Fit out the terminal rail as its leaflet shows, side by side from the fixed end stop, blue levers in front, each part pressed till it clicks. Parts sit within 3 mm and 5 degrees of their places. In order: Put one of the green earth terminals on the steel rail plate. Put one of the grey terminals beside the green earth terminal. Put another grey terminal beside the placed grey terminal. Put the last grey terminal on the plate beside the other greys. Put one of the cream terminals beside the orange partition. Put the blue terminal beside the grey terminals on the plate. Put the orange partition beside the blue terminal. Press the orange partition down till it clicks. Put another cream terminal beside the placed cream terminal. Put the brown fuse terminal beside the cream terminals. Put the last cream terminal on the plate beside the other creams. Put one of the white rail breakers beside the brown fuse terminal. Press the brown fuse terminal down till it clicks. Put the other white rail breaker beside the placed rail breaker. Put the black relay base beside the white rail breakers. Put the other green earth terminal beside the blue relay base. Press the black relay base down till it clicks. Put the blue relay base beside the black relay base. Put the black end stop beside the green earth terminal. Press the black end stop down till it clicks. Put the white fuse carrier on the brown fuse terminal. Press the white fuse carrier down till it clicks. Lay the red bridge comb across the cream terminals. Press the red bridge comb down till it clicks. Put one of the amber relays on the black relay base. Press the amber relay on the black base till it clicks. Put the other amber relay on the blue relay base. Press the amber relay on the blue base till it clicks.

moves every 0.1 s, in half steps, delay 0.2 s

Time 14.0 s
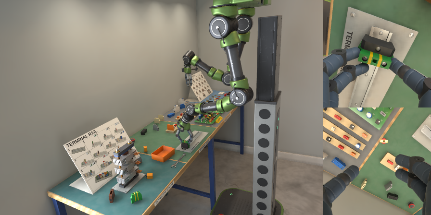C517 R546601731500600499516499401052t500465646i512534647m488534647e618587685 L525675621501600499405501530031t500524644i512468647m488482645e603587566

L509468496t500505500i500496500m500490500
L499448492500494500500t500508501i500496500m500488501
L481428486499480498500t500508501i500499500m500489501
L450422480497464497500t500505501i500502500
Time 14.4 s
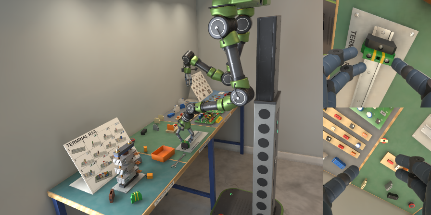C517 R546601731500600499516499401052t500465646i512534647m488534647e618587685 L526671621502600499404502529045t500531644i512463647m488473646e605586564

L419428478496450495500t500502501i500503500
L392438477496440495500
L380446473497436497500
L376450469497434497500
